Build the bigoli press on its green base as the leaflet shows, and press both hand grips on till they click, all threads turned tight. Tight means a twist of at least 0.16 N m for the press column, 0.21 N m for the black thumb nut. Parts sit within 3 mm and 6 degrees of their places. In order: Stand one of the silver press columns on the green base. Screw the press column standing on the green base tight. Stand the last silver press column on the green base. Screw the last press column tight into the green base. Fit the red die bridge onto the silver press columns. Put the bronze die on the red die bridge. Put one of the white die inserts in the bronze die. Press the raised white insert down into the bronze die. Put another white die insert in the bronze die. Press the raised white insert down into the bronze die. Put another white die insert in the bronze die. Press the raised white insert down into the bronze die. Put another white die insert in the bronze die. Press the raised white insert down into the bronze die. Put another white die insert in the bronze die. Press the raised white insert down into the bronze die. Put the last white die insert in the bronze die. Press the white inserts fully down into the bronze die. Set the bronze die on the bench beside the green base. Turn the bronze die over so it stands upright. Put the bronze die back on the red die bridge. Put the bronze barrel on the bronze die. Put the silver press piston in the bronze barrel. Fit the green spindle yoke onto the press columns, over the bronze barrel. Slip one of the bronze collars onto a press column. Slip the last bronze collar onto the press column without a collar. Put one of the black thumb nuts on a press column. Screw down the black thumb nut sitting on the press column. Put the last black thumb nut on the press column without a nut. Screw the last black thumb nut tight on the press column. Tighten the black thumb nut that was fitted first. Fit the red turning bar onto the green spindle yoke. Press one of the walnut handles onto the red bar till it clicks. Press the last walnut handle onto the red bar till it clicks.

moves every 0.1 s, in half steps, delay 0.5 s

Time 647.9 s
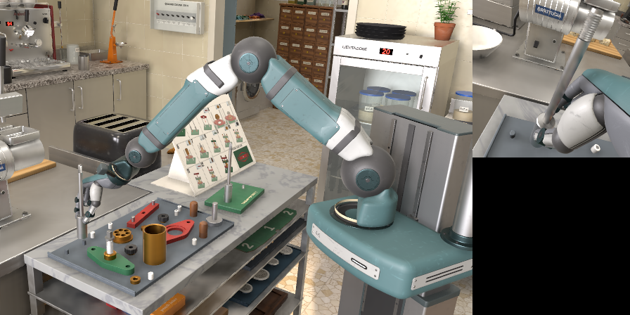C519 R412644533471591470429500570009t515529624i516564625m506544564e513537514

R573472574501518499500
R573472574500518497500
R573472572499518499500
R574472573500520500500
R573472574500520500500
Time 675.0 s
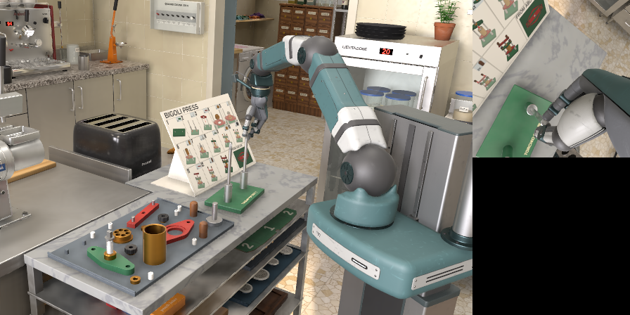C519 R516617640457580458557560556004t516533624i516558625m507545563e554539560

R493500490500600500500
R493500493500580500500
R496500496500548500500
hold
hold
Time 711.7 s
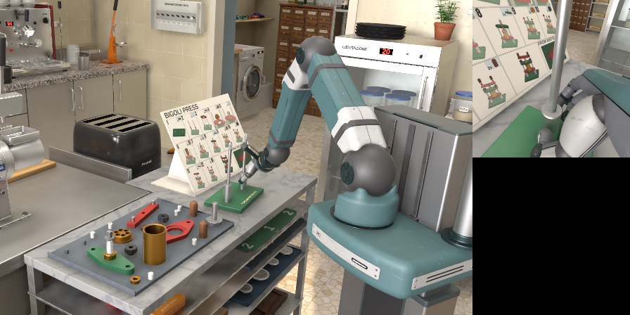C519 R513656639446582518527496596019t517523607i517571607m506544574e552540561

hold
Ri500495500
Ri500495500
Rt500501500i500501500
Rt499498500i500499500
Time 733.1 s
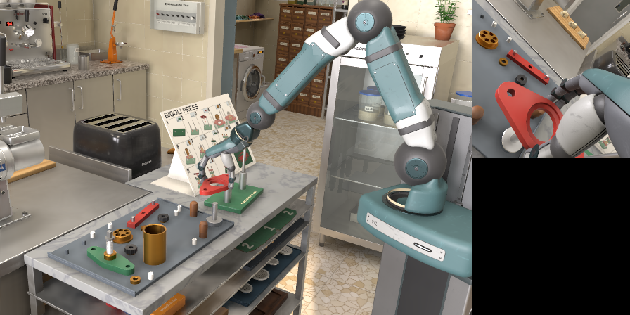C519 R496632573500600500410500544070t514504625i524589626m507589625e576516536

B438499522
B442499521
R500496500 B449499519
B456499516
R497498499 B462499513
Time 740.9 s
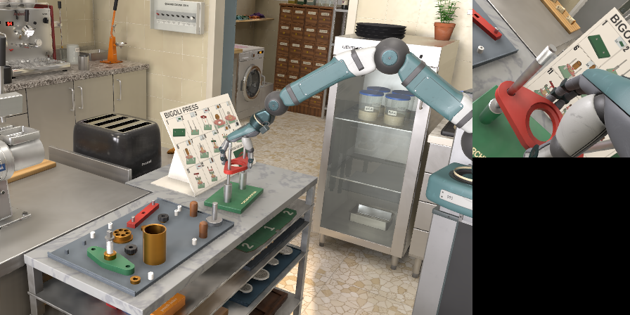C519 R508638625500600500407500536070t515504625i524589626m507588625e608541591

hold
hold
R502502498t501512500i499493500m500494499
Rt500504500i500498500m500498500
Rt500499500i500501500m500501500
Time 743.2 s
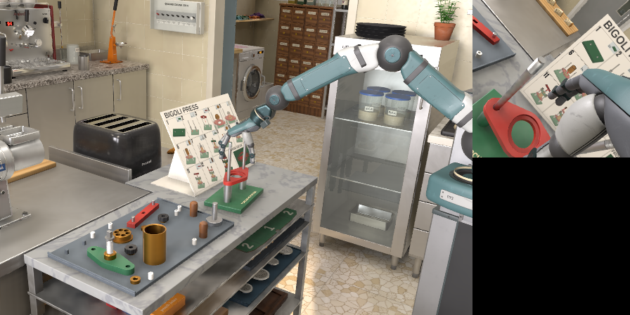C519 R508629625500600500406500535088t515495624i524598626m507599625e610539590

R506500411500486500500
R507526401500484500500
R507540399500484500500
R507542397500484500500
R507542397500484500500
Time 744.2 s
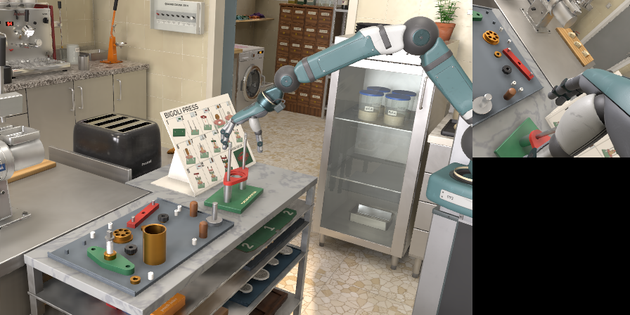C519 R511614592500600501401500517088t515495624i524598626m507599625e620525577

R507542397498484500500
R507540397500482500500
R507538403500482500500
R508534415500486500500
R505532443500490500500
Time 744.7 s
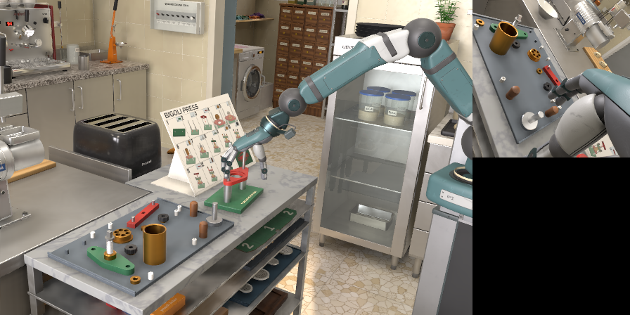C519 R513625564500600500400500501088t515495624i524598626m507599625e618526568

R503528470
R501516486
hold
R500498498500500500500
hold
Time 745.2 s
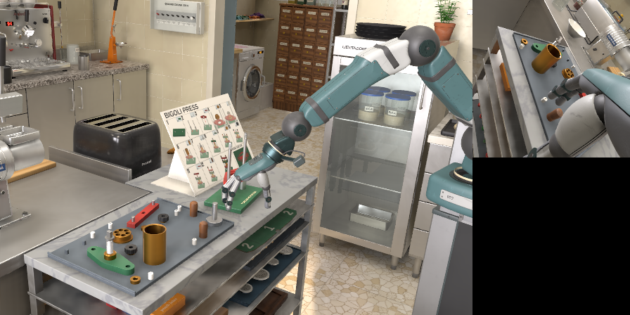C519 R515635540500600500401500485088t515495624i524598626m507599625e614530558

hold
Rt500499500i499501500m499493500
Rt500497499i496504499m498473493
Rt500494499i493506499m499451472
Rt500494499i493506498m500455455
Rt500495499m503475460
Rm501493480
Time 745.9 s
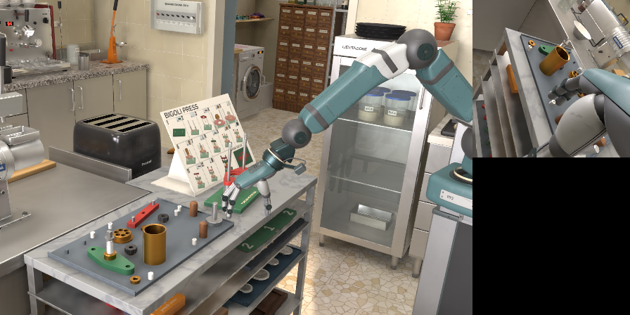C519 R515638537500600500401500484088t515495624i524598626m507599625e612532557

Ri499500500m500498493
Rm500499496
hold
hold
B506500494
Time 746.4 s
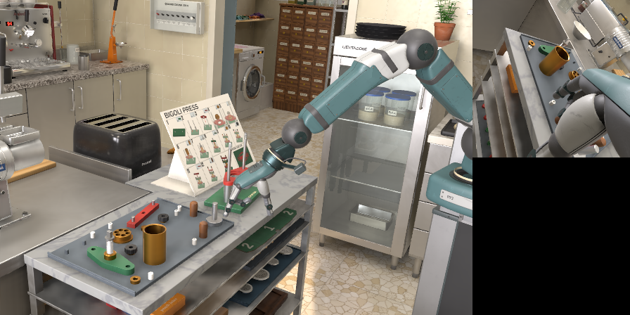C519 R515638537500600500401500484072t515488623i516606624m506545583e612532557

B517500483
B528499470
R496504498 B539499459
R498502502 B548498451
B555497443
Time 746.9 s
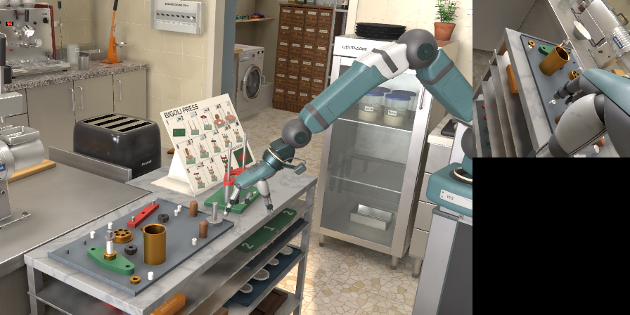C519 R515638537500600500401500484072t515488623i515606624m506543575e612532557

R498502500 B560496438
B564496436
B565496436
B565496436
B561497439
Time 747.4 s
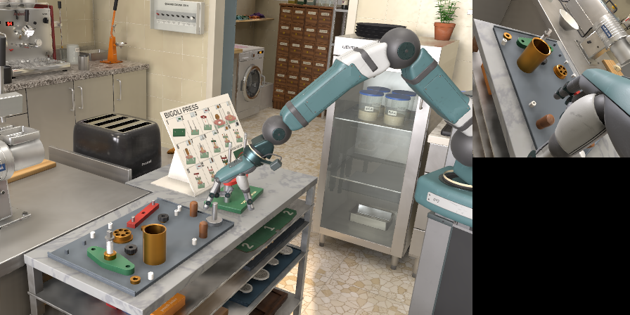C519 R500638547500600500400500496072t515487623i515606624m506543575e598532554

B555497445
B548498451
B539498461
B528499472
R503498501 B516499484
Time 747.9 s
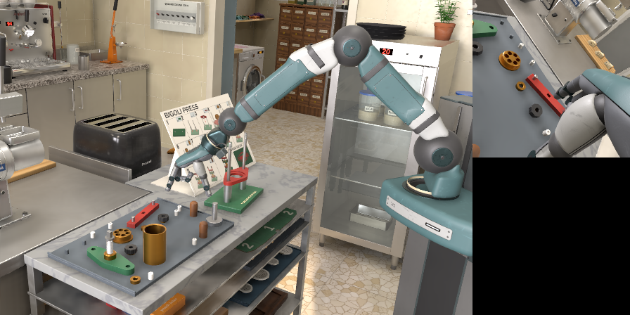C519 R471638571500600500402500521072t515487623i515606624m506543575e568532553

R503498498
hold
hold
hold
hold
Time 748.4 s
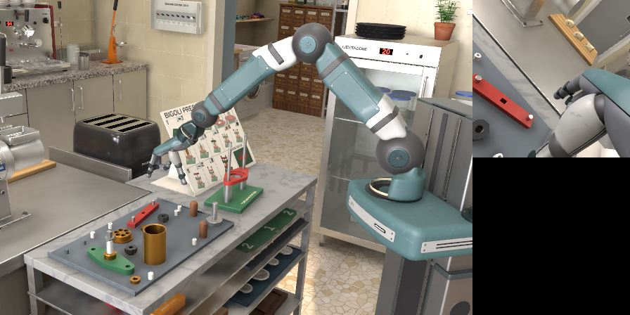C519 R454639591500600500407500537072t515487623i515606624m506543575e548532557

hold
R494504485500498500500t500505501i500498500
R484508467500494500500t500517502i500489502
R474516447500490500500t500516501i500486501
R468520429500486500500t500512500i500485501
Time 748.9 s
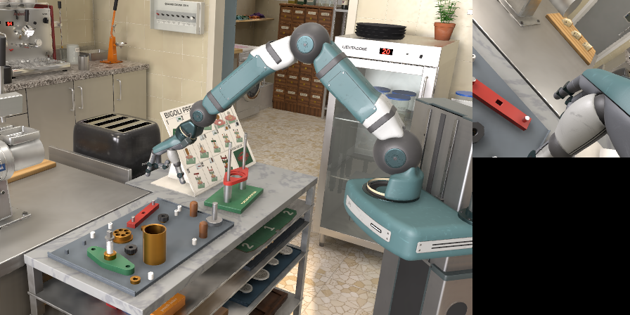C519 R454638591500600500407500538072t515487623i515606624m506543575e547532557

R462524418500484500500t500509500i500488500
R458524412500484500500t500505500i500494500m500500499
R458524409500484500500t500504500i500497500
R458524409500484500500t500506500i500495500
R459524411500484500500t500499500i500499500
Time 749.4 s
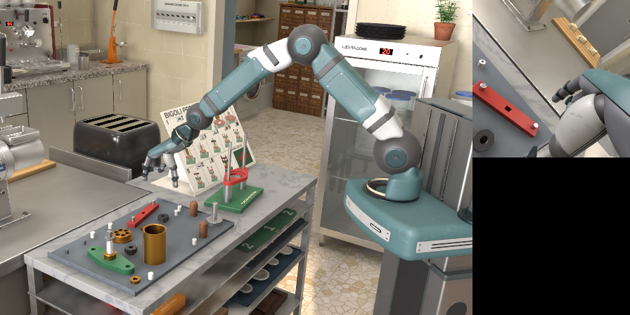C519 R451640585500600500406500534053t515501625i515596625m506543575e545533555

R460524415500486500500t500506500i500493500
R468520429500488503500t500498500i500502500m500500501
R475516446500492503500
R486516468
R496518488500498500500
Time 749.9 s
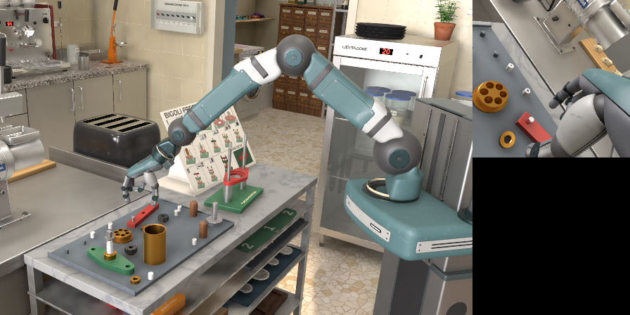C519 R440647562501600500402501519038t515510625i515583625m506543574e537540547

R499512496
hold
hold
hold
R500516500
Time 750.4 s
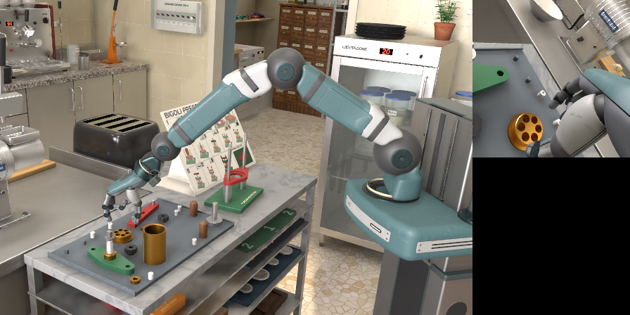C519 R432652546500600500400500509038t515510625i515583625m506543575e531546541

R500532500
R500536500
R500530500
R500518500
R500506500
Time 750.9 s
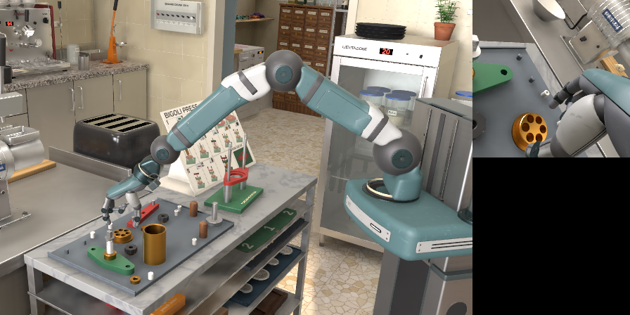C519 R432654545500600500400500509038t515510625i515584625m506543575e531547541

hold
Rt500505500i500495500
hold
Ri500495500
Rt500504500i500495500
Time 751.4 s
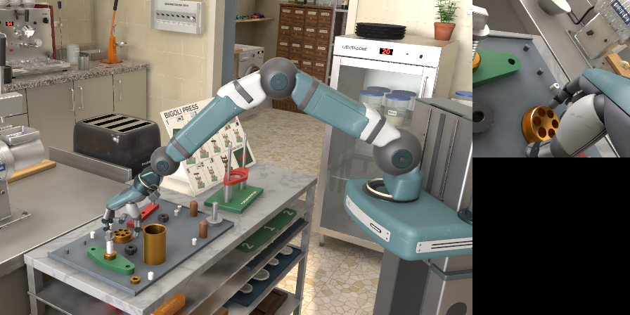C519 R432662545500600500400500509038t515510625i515584625m506543575e528552541

Ri500495500
Rt500504500i499500500
Rt500502500i500497500
Rt501508499i501491499m500500498
Rt501513498i502485498m500500497
Rt501515497i502484497m500500497
Rt501517497i502483497m500500497
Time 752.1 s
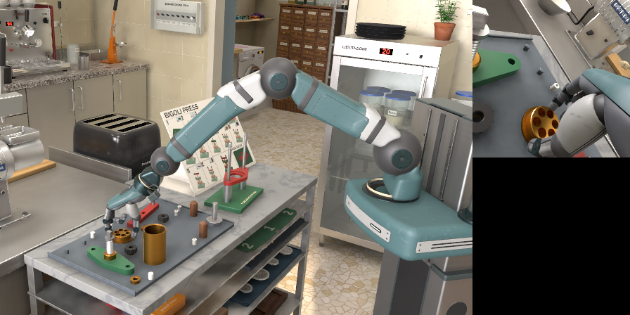C519 R432661545500600500400500509030t515515625i515577626m506543575e528552541

Rm500500497
Rm500500497
Rm500500497
hold
R500496500m500500497
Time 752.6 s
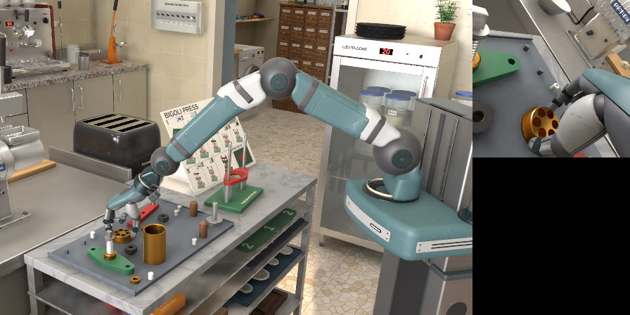C519 R432662545500600500400500509027t515517624i516575626m506543572e528552541

R501484502
R504470505m500500497
R519464519500504500500
R536460536500506500500
R548454552500510500500m500501499
R558448562500512500500
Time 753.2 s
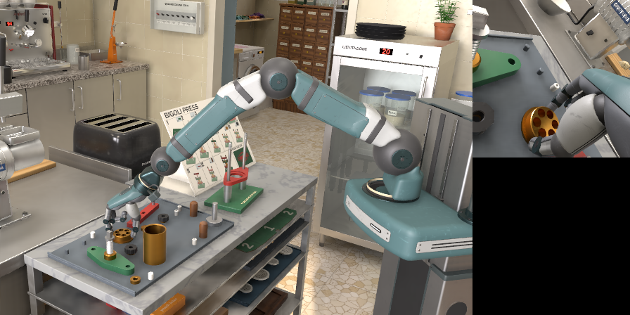C519 R432661545500600500400500509027t515517624i516575626m506543567e528552541

R561444567500514500500
R564444567499514498500
R564446567500514497500
R563446568500514497500
R563444568502514499500
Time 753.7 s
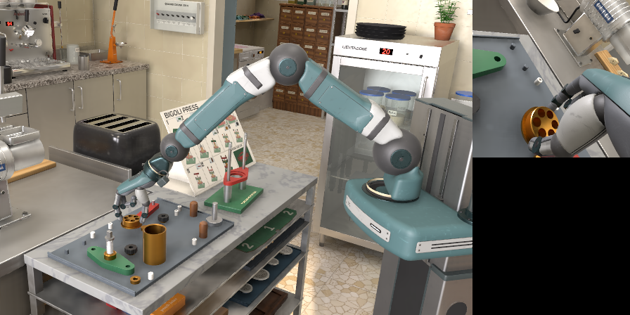C519 R439652552500600500401500513027t515517624i516575626m506544564e534542543

R563444568500516500500
R564444570500516500500
R561446569500516497500
R562444571500516497500
R564444570500518500500
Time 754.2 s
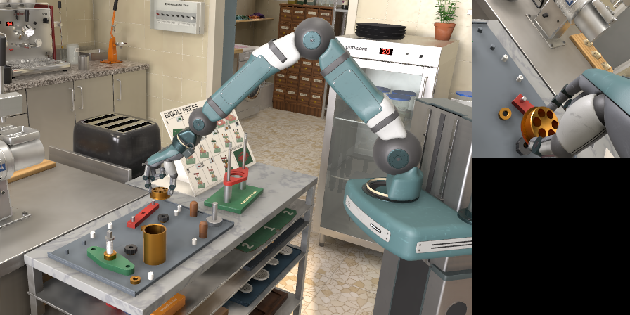C519 R456637570500600500404500526027t515517624i516575626m506544563e549527549

R565444569500518500500
R564444570500518500500
R564446570502518499500
R564446570500518497500
R564444570499518498500
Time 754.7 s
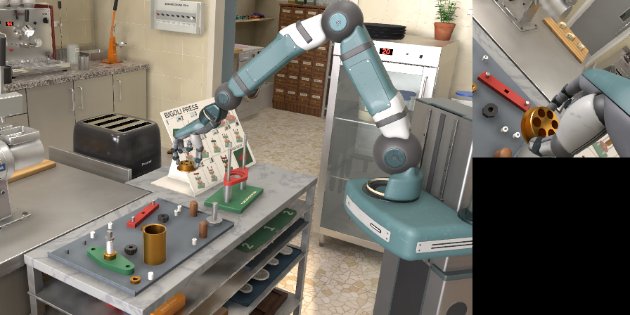C519 R473622588500600500409500540027t515517624i516575626m506544563e565517551

R564446570500520500500
R564458570500520500500
R561476567502518499500
R549512553502514499500t502517497i500483496m500501499
R536546538500510500500
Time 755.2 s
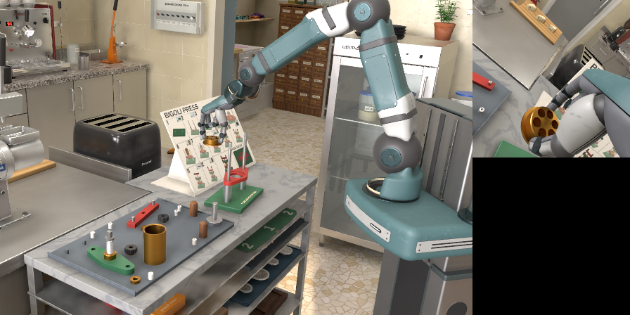C519 R490608605500600500417500556027t515517624i516575626m506544563e579511550

R519574523500506500500
R510592510
R504596505
R502594503
R503592500500500500500
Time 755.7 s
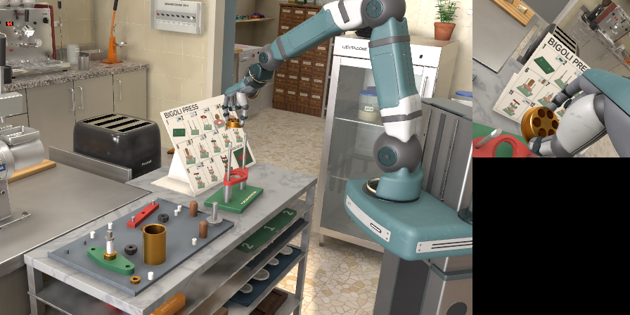C519 R505601622500600500428500569028t515517624i516575626m506545563e586509550

R502582499
R502562499
R500540500
R500518500t499517497i503484497
hold
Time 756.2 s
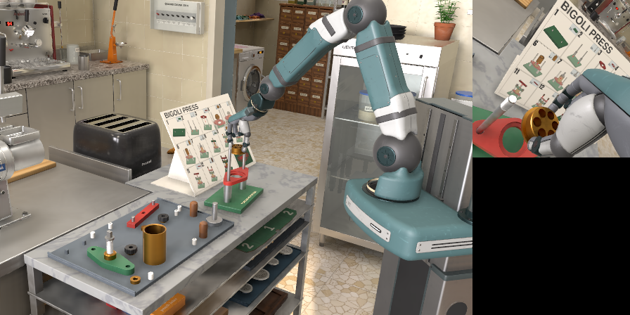C519 R508625625500600500430500571028t516517625i514575625m506545562e578514560

hold
hold
R500504500
R502512499
R502512499
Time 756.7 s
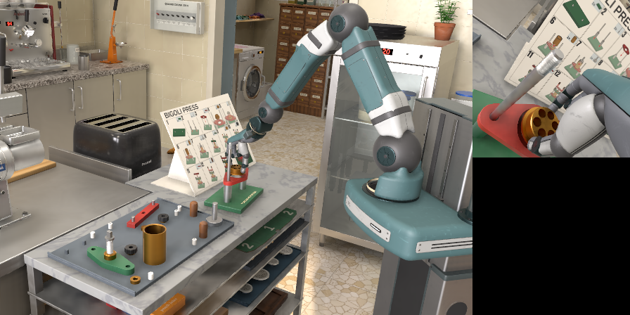C519 R508640625500600500430500571028t516517625i514575625m506545562e571520567

R500508500
R500504500
hold
hold
hold
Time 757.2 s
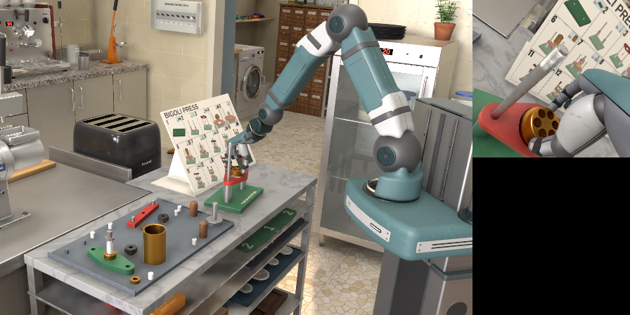C519 R508641625500600500430500571028t515517624i515575625m506545562e570520568

hold
R500500500
R499502498
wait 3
R503500500497506502500
R504500502493514508500
R504500502492518509500
R503500500492516509500
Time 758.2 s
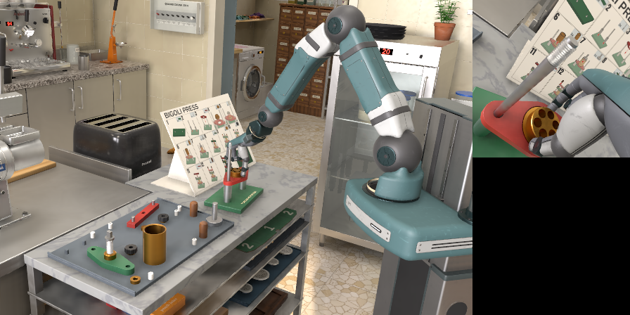C519 R508643625500600500430500571028t514517624i515575625m506545562e569521568

R503500500494516509500
R504500502494516509500
R503500500496510505500t503517497
hold
hold
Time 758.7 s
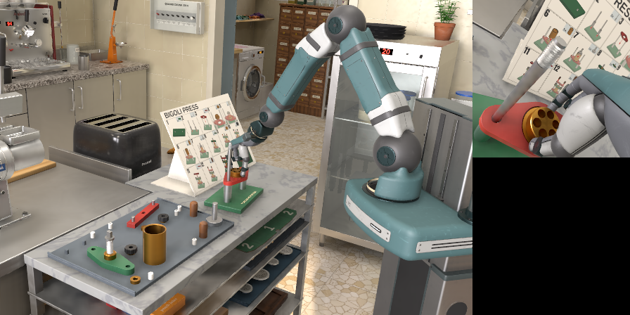C519 R508643625495600495437500578028t514517624i515575625m506545562e570521568

Rt501509499i501492499
R500502500t499500500i500499500
Rt499498500i500502500
Rt499496500i500504500
R500500500t499493500i500508500m500499503
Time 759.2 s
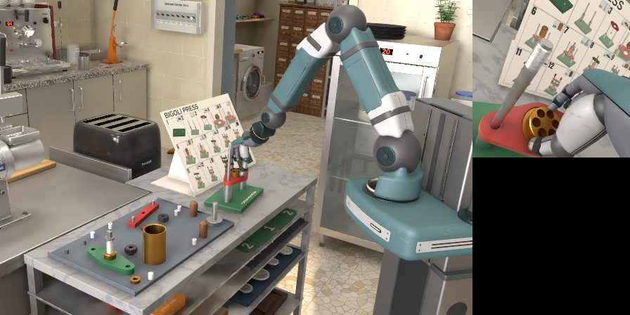C519 R508643625489599493444500583028t515517624i515575625m506545562e570521568

Rm500499506
Rt500497500i500504500
Rm500500506
Rt501500500m500500506
hold
Rm500500503
hold
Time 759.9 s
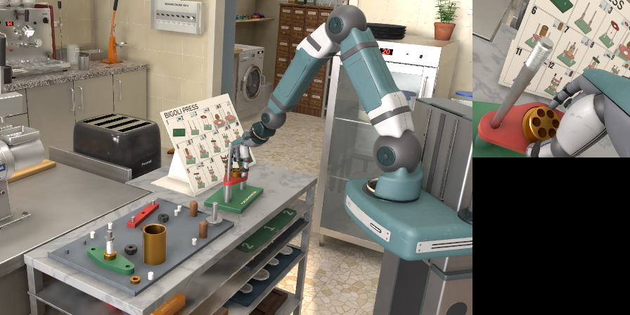C519 R508643625489599493444500583039t514510625i515584626m506544567e570521569

hold
R500482500
R500460500
R502434499
R500416500
R500402500
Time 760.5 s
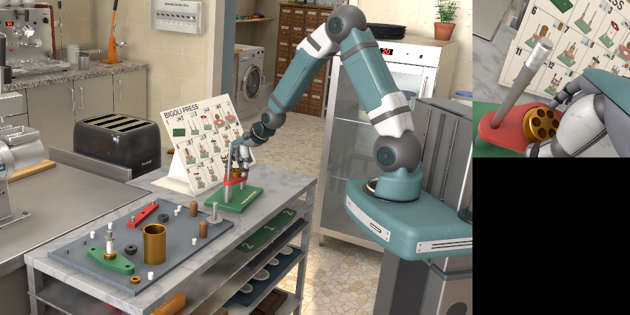C519 R508643625489599493444500583040t515509625i515584626m506544574e570521569

R499400498
R488404491499496498500
R475416483500492497500t500505500i500495500
R456446470499484496500t500511500i500489500
R438480456500478493500t500511500i500489500
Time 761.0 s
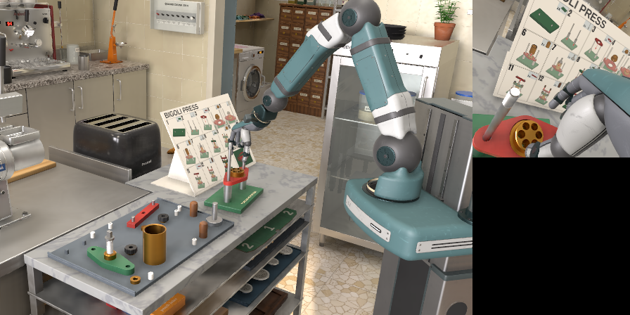C519 R508627625489599493444500583040t515509625i515584626m506544574e577515562

R426512447498474491500t500510500i500488500
R420532442501472492500t500510500i500489500
R418542439501470492500t500509500i500494500
R421544439501472492500t500504500i500495500
R421546439502472493500t500500499i500497499
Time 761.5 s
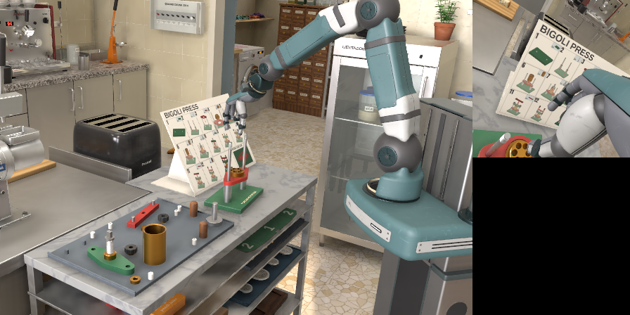C519 R502606620492599492437501578029t515516625i515577626m506544574e584510552

R423548440502474493500t500504498i500493498
R430558445501476494500t500502500i500499500
R440574452502480496500
R458588466503486498500
R473594477502490499500
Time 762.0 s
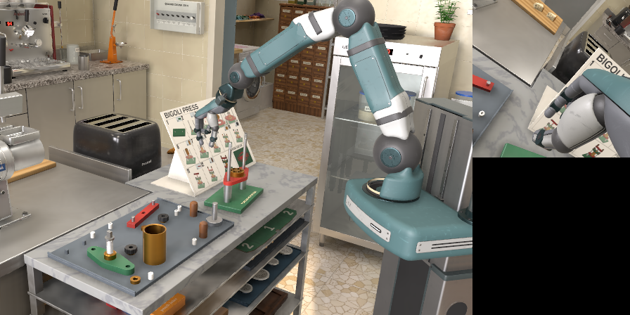C519 R481615605503600492419507558012t515528625i515565626m506544574e571515555

R487592489
R496586495
R500564497
R500540500
R500518500
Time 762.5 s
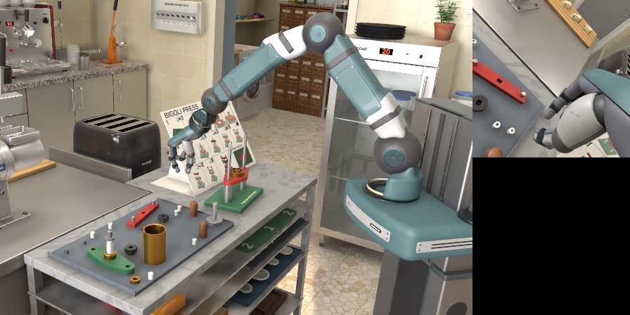C519 R466635594510599495410511542009t515529624i516563626m506544574e554526557

hold
hold
hold
hold
R500510500
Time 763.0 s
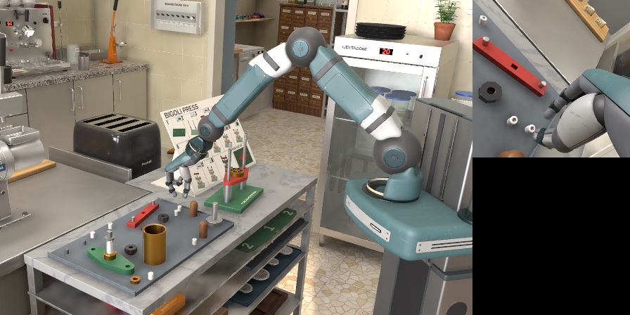C519 R465653593510599496409511541009t515529625i516563626m506544574e545535561

R500522500
R500530500
R503532500
R503528500
R500520500
R500512500
